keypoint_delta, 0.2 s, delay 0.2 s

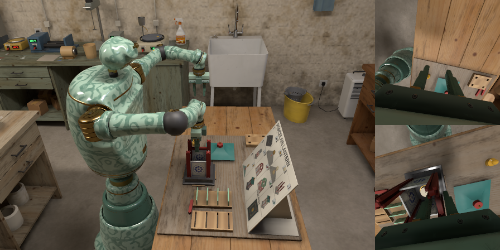R 10 873 1192, 0 100 0, 9 0 100, 29. L 35 772 1560, 0 100 0, 100 0 -9, 40. Base. Camera 1839, -2 53 85, 100 4 0

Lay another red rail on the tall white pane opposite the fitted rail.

R500453497501501501501501501 L500500500
